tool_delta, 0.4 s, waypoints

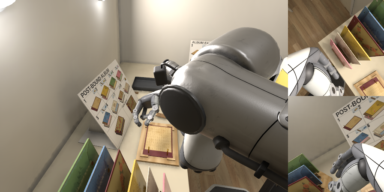R 11 395 479, -25 43 -86, -86 31 41, 17, tips 16 34 134, 26 67 135, 7 67 135, -11 44 72. L 103 287 282, 9 65 76, 7 -76 64, 10, tips 15 -32 134, 17 -69 135, 7 -47 80, -11 -43 71. Base. Camera 1411, 2 52 86, 100 -4 0

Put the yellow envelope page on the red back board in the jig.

R503503514500500499501t500500500i500500500m500500500r500500500 L500501500500500500501t500500500i500499500m500500500r500500500 B500500500
